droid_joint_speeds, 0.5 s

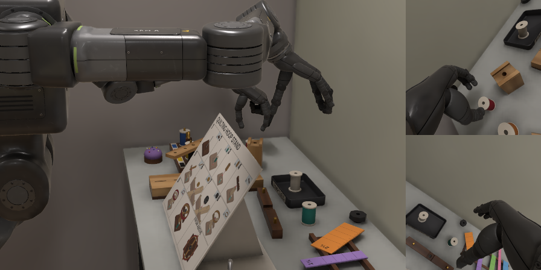R joints 91 15 -89 85 54 -79 73, 570 3 267, 0 0 -100, 100 0 0, 96, tips 15 -12 123, 21 106 124, 4 106 125, -13 107 122, -28 104 102. L joints 37 34 -10 69 52 -70 -30, 580 380 101, 0 0 -100, -91 42 0, 48, tips 15 -15 124, 24 -79 125, 6 -78 126, -10 -40 66, -22 -39 60. Torso joints 315. Base. Camera 119 -1138 638, 19 92 -34, 98 -20 0

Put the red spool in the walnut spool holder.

[0.00, 0.00, 0.00, 0.00, 0.00, 0.00, 0.00, 0.00, 0.000, 0.000, 0.000, 0.000, 0.000, 0.000, 0.000, 0.000, 0.000, 0.000, 0.000, 0.000, 0.000, 0.000, 0.000, -0.03, -0.02, 0.00, -0.09, 0.01, 0.09, -0.08, 0.50, 0.000, 0.000, 0.000, 0.000, 0.000, 0.000, 0.000, 0.000, 0.000, 0.000, 0.000, 0.000, 0.000, 0.000, 0.000, 0.000, 0.000, 0.000, 0.000]
